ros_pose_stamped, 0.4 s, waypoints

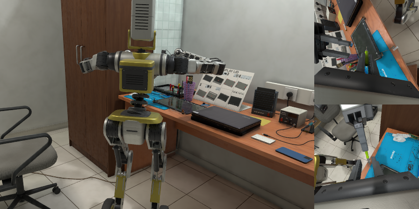R 379 -46 989, 0 71 -71, 100 0 0, 30. L 379 21 962, 0 -71 -70, 0 70 -71, 10. Base. Camera -1449 -299 1320, 95 13 -29, 14 -99 4
right_pose: {position: {x: 0.3790, y: -0.0460, z: 0.9889}, orientation: {x: -0.652, y: -0.654, z: -0.270, w: 0.272}}
right_gripper: {position: 0.0295}
left_pose: {position: {x: 0.3789, y: 0.0207, z: 0.9616}, orientation: {x: 0.001, y: -0.923, z: 0.385, w: 0.001}}
left_gripper: {position: 0.0102}
base: {forward: 0.0000, left: 0.0000, turn_left: 0.000}

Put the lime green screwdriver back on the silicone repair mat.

right_pose: {position: {x: 0.3796, y: -0.0449, z: 0.9837}, orientation: {x: -0.653, y: -0.654, z: -0.270, w: 0.271}}
left_pose: {position: {x: 0.3790, y: 0.0206, z: 0.9615}, orientation: {x: 0.000, y: -0.923, z: 0.385, w: 0.000}}
left_gripper: {position: 0.0002}
